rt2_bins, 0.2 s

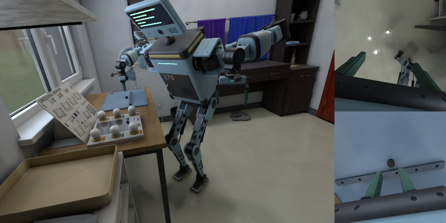R 184 -535 94, -1 -1 -100, -56 -83 1, 38. L 237 460 172, -1 1 -100, 41 -91 -1, 110. Base. Camera 988 789 474, -65 -66 -39, -68 72 -9

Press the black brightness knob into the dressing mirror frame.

0 126 128 123 128 128 129 168 128 128 128 128 128 128 0 128 128 128
